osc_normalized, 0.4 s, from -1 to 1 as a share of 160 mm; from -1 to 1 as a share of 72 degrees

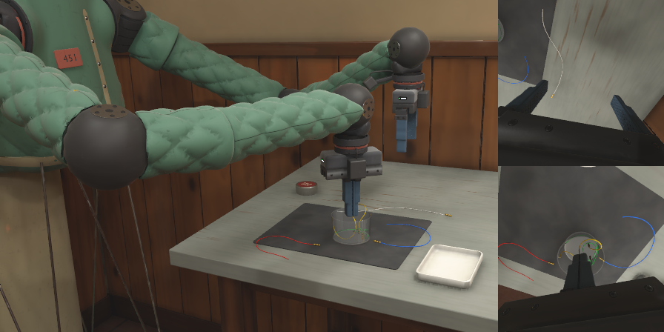R 783 11 63, 0 0 -100, 84 55 0, 1. L 843 264 145, 0 0 -100, 0 100 0, 110. Camera 1086 -1061 487, -42 86 -28, 90 42 -6

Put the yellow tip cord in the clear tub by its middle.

[-0.005, -0.005, -0.115, 0.001, 0.001, 0.622, 0.98, 0.000, 0.001, 0.000, 0.000, 0.000, 0.000, -1.00]
